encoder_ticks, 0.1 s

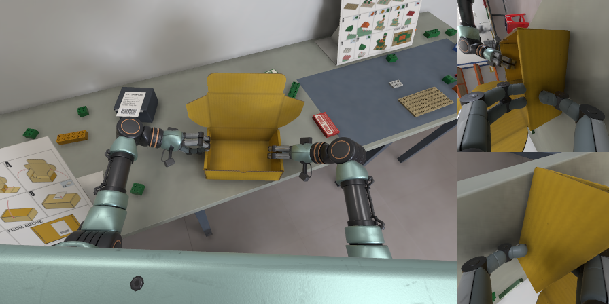R joints -1 10 99 50 -73 -102, 498 -143 26, 37 62 -69, -30 78 55, 21, tips 0 -16 127, 12 24 130, -12 20 132. L joints 10 8 83 72 -88 -95, 487 81 62, 8 -90 -44, 12 44 -89, 17, tips 0 17 129, 12 -17 130, -12 -16 131. Torso joints 678. Base. Head 2 60. Camera 116 1 683, 50 2 -87, 3 -100 0
2035,2160,3180,2614,1216,892,21,0,-16,127,12,24,130,-12,20,132,2159,2138,2990,2865,1051,968,17,0,17,129,12,-17,130,-12,-16,131,678,0,0,2048,2070,2730

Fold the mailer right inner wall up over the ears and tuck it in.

2039,2161,3175,2628,1216,889,6,0,-1,121,12,14,125,-12,1,121,2156,2133,2975,2855,1056,955,2,0,14,129,12,4,119,-12,-14,130,677,0,0,2048,2070,2730
